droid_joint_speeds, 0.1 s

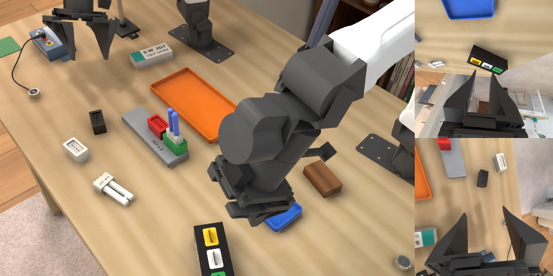R joints -23 -4 119 48 64 73, 377 -310 918, 41 30 -86, 91 -9 40, 75. L joints 13 10 94 51 83 -6, 428 200 920, 37 -21 -90, 36 93 -7, 32. Camera 726 410 1473, -47 -49 -73, -72 70 0

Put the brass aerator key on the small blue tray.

[0.00, 0.00, 0.00, 0.00, 0.00, 0.00, 0.00, 0.26, 0.50, -0.40, -0.09, -0.02, -0.44, 0.57]
